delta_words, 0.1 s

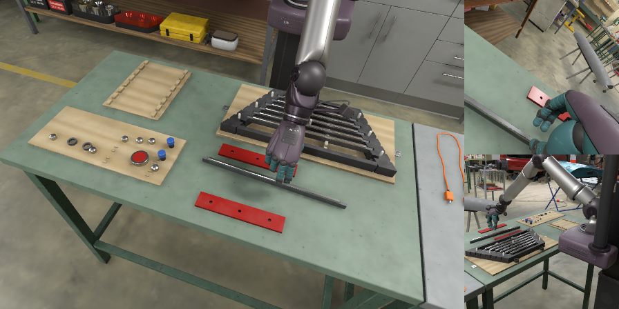R 158 601 438, 0 100 0, -36 0 -93, 17, tips 15 31 125, 24 63 125, 7 63 125, -10 40 66, -21 39 59. Base. Camera 1525, 3 77 63, 100 -4 0

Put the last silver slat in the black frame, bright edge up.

R down 26 close 1t500500500m500500500r500500500l500500499 B500500500
